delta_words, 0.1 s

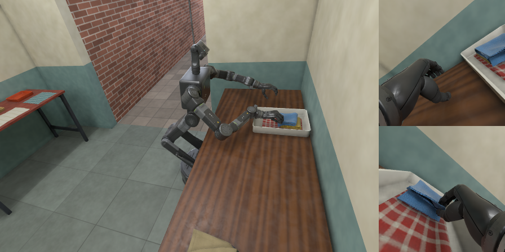R 546 933 1242, 65 74 -18, 71 -67 -23, 6, tips 15 36 125, 21 56 125, 4 58 125, -13 52 122, -28 54 109. L 568 873 1522, 46 87 -20, -82 50 27, 59, tips 15 -10 125, 21 -84 126, 4 -84 126, -13 -84 122, -27 -86 109. Base. Camera 986, -8 58 81, 99 13 0

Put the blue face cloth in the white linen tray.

R right 2 up 1 near 1 tipaway 1 open 9t500495500i500506500m500505500r500507499l500509500 L right 0 open 1t500500500i500500500m500500500r500500500 B500500500
